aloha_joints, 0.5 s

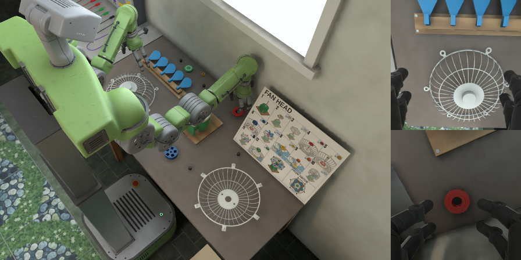R joints -4 37 31 29 138 121 73, 654 -154 81, -2 0 -100, 34 94 -1, 60, tips 19 -38 146, 18 37 147, -18 38 146, -18 -38 147. L joints 20 -34 96 55 71 -161 141, 421 322 167, 0 0 -100, 0 -100 0, 126, tips 18 74 147, 18 -74 147, -18 -74 147, -18 74 147. Torso joints 731. Base. Camera -127 -734 1350, 35 40 -84, 75 -66 0
[0.354, -0.593, 1.684, 0.958, 1.241, -2.802, 2.458, 1.00, 0.018, 0.074, 0.147, 0.018, -0.074, 0.147, -0.018, -0.074, 0.147, -0.018, 0.074, 0.147, -0.078, 0.647, 0.536, 0.511, 2.410, 2.119, 1.271, 0.47, 0.019, -0.038, 0.146, 0.018, 0.037, 0.147, -0.018, 0.038, 0.146, -0.018, -0.038, 0.147, 0.731, 0.000, 0.000, 0.000]

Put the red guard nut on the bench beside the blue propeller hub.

[0.353, -0.591, 1.684, 0.954, 1.241, -2.803, 2.459, 1.00, 0.018, 0.074, 0.147, 0.018, -0.074, 0.147, -0.018, -0.074, 0.147, -0.018, 0.074, 0.147, -0.075, 0.642, 0.495, 0.534, 2.445, 2.059, 1.305, 0.48, 0.019, -0.038, 0.146, 0.018, 0.038, 0.147, -0.018, 0.038, 0.146, -0.018, -0.038, 0.147, 0.731, 0.000, 0.000, 0.000]
